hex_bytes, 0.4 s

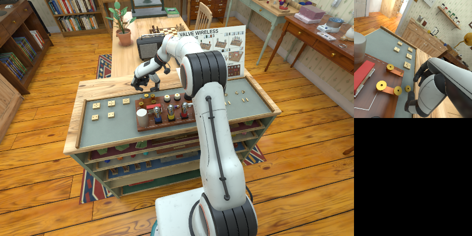R -169 621 704, -5 100 1, -100 -5 1, 19, tips 24 38 154, 24 96 157, 9 62 105, -14 57 94, -30 55 84. Base. Camera 673, 0 77 63, 100 0 0

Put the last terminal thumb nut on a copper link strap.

7F680486D7FC804753DB7800800800800800800800800800800800800800800800800800800
